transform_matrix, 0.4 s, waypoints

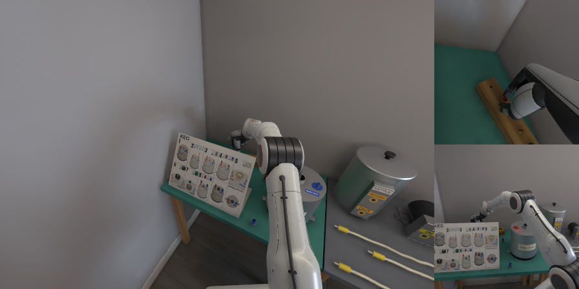R 868 4 71, 0 0 -100, 98 21 0, 6, tips 22 47 177, 22 86 178, 9 62 105, -14 58 94, -30 55 85. Base. Camera 29 153 787, 79 -3 -62, -4 -100 0
matrix: -0.206 0.979 0.004 0.868 0.979 0.206 0.000 0.004 -0.001 0.004 -1.000 0.071; gripper: 0.006; thumb: 0.022 0.047 0.177; index: 0.022 0.086 0.178; middle: 0.009 0.062 0.105; ring: -0.014 0.058 0.094; little: -0.030 0.055 0.085
base: 0.000 0.000 0.000

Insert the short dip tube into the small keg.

matrix: -0.206 0.979 0.004 0.868 0.979 0.206 0.000 0.004 -0.001 0.003 -1.000 0.071; gripper: 0.000; thumb: 0.021 0.053 0.177; index: 0.022 0.081 0.178; ring: -0.014 0.058 0.093; little: -0.031 0.056 0.084
